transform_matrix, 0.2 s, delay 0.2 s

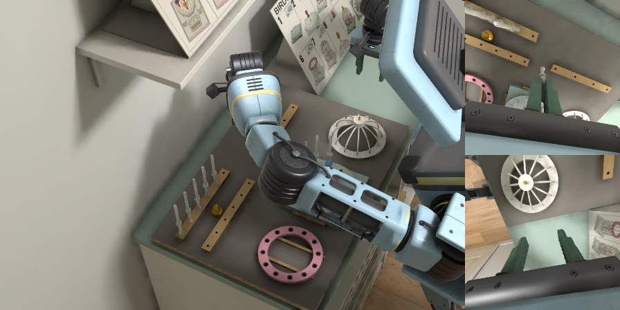R 416 -252 979, 0 0 -100, 100 1 0, 52. L 605 59 972, 0 1 -100, 16 -99 -1, 6. Base. Camera 41 997 2196, 35 -53 -77, -87 -49 -6
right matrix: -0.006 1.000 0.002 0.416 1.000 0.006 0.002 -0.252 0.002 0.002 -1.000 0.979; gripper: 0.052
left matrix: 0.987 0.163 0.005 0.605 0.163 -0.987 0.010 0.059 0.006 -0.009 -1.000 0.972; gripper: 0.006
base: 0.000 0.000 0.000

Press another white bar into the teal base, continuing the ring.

right matrix: -0.006 1.000 0.002 0.416 1.000 0.006 0.001 -0.252 0.001 0.002 -1.000 0.978
left matrix: 0.987 0.164 -0.001 0.523 0.164 -0.986 0.007 -0.005 0.000 -0.007 -1.000 0.979; gripper: 0.000
